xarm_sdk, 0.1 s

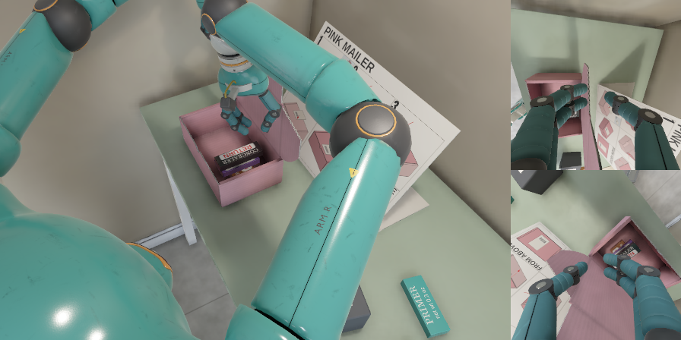R 508 46 225, 9 -15 -98, -32 93 -17, 22, tips 0 -20 145, 12 19 147, -12 19 146. L 701 253 247, 20 -11 -97, 86 -45 22, 24, tips 0 21 146, 12 -20 146, -12 -20 146. Base. Camera 54 -279 763, 52 37 -77, 57 -82 -1
right.set_servo_cartesian([507.9, 46.3, 224.8, -170.2, 2.2, -160.6])
right.set_gripper_position(151)
right.move_thumb(0.0, -20.5, 144.9)
right.move_index(11.5, 18.9, 146.6)
right.move_middle(-11.5, 19.1, 146.4)
left.set_servo_cartesian([701.2, 252.7, 247.2, 167.0, 0.5, 62.1])
left.set_gripper_position(162)
left.move_thumb(0.0, 21.3, 145.7)
left.move_index(11.5, -19.9, 146.4)
left.move_middle(-11.5, -19.9, 146.4)
base.move(0.0, 0.0, 0.0)

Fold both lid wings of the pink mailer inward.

right.set_servo_cartesian([502.0, 31.8, 234.3, -169.6, 1.2, -151.7])
right.set_gripper_position(163)
right.move_thumb(0.0, -21.6, 145.2)
right.move_index(11.5, 20.0, 146.8)
right.move_middle(-11.5, 19.8, 146.6)
left.set_servo_cartesian([701.1, 252.5, 246.8, 167.0, 0.4, 62.1])
left.move_thumb(0.0, 21.4, 146.1)
left.move_index(11.5, -19.8, 146.2)
left.move_middle(-11.5, -19.8, 146.2)
base.move(0.0, -0.1, 0.0)
